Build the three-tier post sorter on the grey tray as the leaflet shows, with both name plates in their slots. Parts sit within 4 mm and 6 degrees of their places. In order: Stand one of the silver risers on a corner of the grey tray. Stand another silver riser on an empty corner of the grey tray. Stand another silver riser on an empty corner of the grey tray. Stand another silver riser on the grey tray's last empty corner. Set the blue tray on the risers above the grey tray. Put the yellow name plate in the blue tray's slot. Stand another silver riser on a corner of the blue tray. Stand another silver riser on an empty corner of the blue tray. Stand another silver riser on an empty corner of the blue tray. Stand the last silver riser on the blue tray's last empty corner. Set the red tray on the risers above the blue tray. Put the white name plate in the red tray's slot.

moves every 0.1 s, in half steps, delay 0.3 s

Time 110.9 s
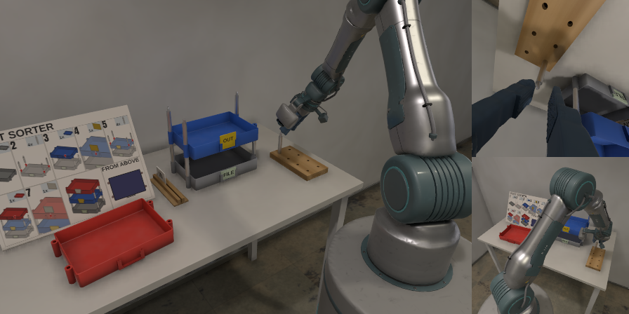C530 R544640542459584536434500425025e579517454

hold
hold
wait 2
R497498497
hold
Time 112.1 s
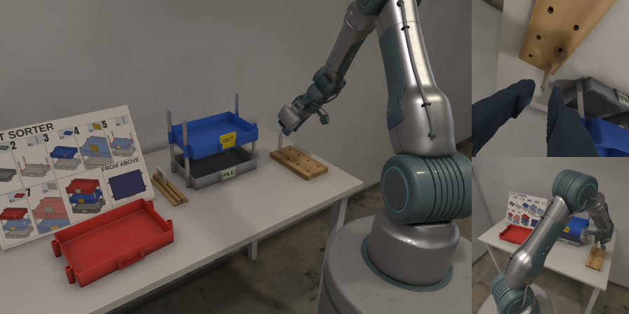C530 R544642543459584536434500425025e579519455

R481540517
R484532515
R487526512
R492518509
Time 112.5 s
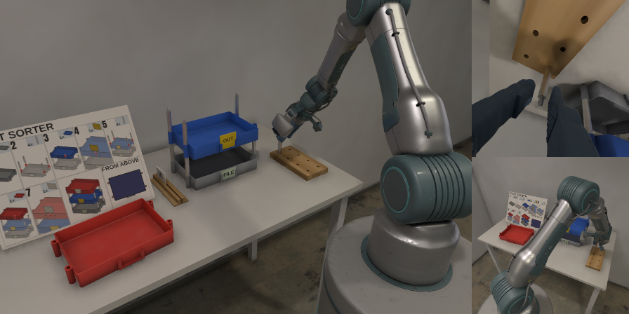C530 R539651547459584536434500425025e576526462

R497508503
R500500500
hold
R499498499500500500475
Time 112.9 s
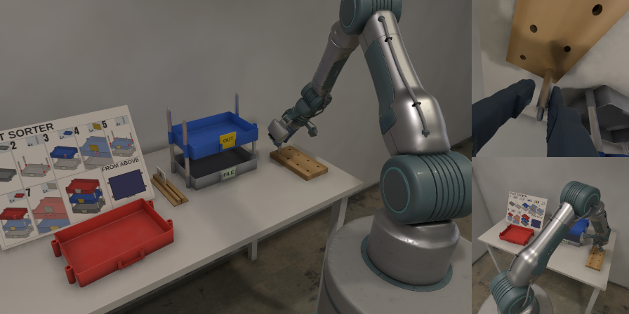C530 R537656549459584536434500425025e575530465

R500496500
hold
hold
R500498497
hold
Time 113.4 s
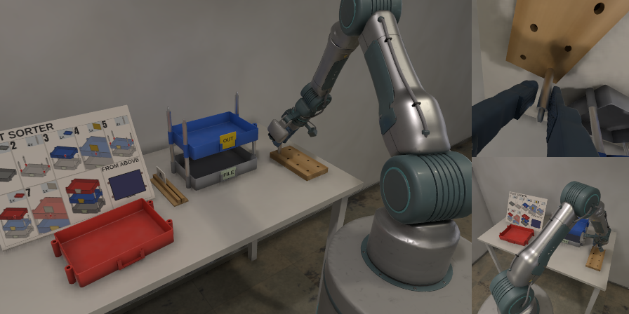C530 R537656550459584536434500425013e575530465

R501498499
hold
R501494499
R500478497
R500456497
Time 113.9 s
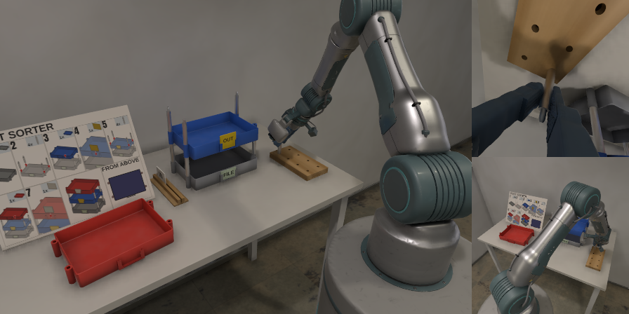C530 R537656550459584536434500425013e575530465

R493436495500502500500
R485426492500506500500
R471412486500512500500
R460402480500516500500
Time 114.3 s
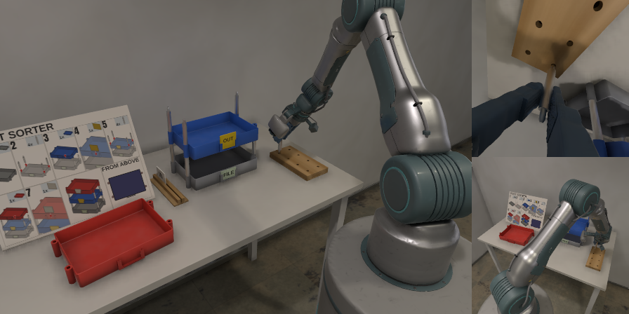C530 R537649550459584536434500425013e575526462

R452396477500518500500
R449396475500520500500
R448400477500522500500
R447406476500524500500
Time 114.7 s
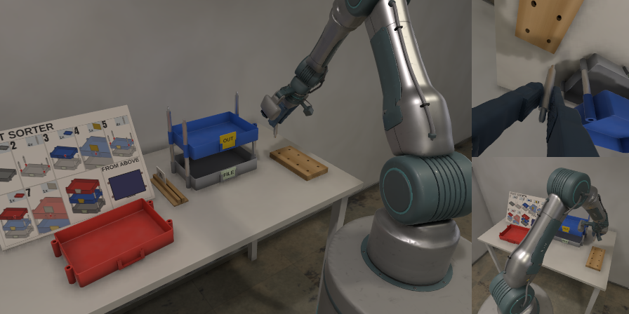C530 R530630546463584540426500432013e572515449

R452428477500522500500
R460454481500518500500
R468488483500514500500
R475514487500512500500
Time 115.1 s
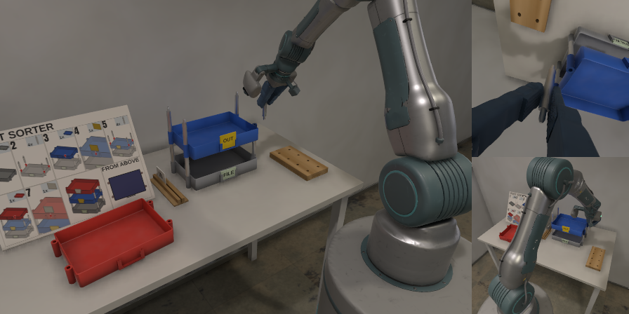C530 R519611542470584546417500445013e568507437

R486528492
R496530495
R502518496
R502506496
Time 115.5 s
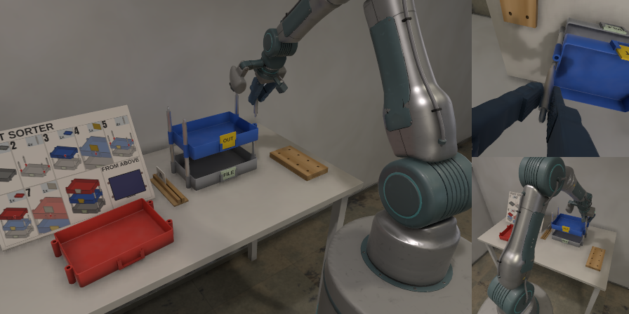C530 R513613539474584548412500452013e565508436

hold
hold
hold
hold
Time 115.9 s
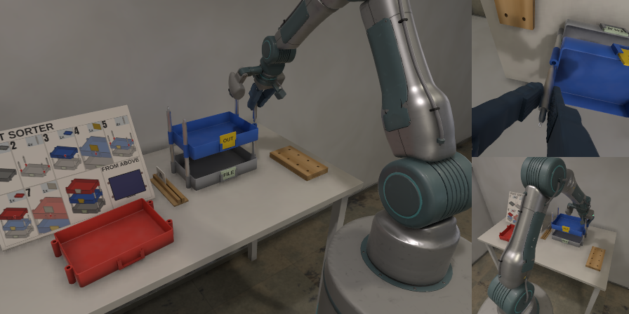C530 R513616539474584548412500452013e565508437

hold
R503498499
R504498500
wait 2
R501496498
hold
R499498497
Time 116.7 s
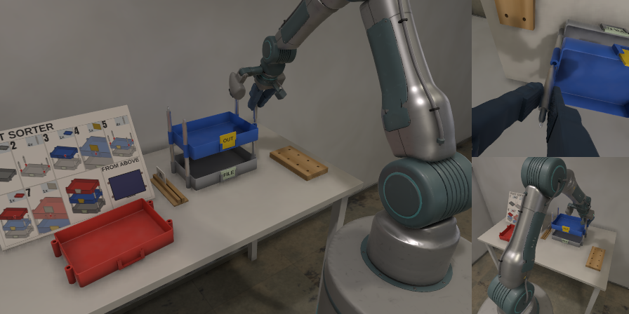C530 R514616539474584548412500452013e565508437

R498500495
R500504496
R501506498
R501508498
R501508498
R502508496
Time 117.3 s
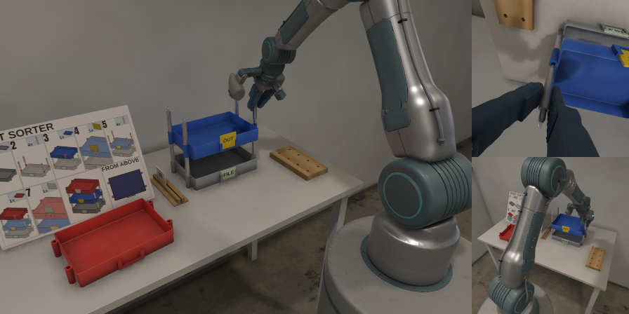C530 R513617539474584548412500452013e564509437

R501508498
R501508498
R501508498
R501508498
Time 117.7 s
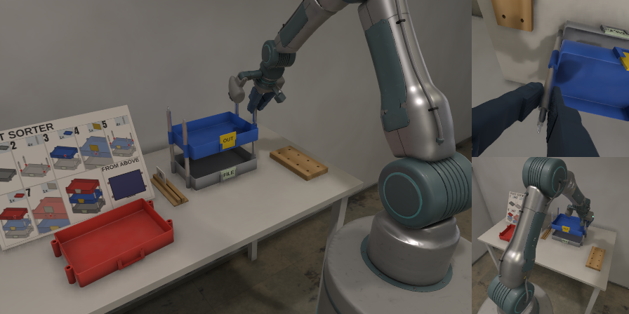C530 R513619539474584548412500452013e564509438

R501506498
hold
R502500496
hold
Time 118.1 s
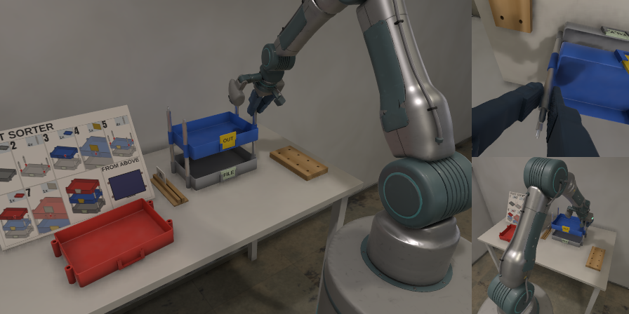C530 R513621539474584548412500452013e563510439

hold
hold
hold
hold
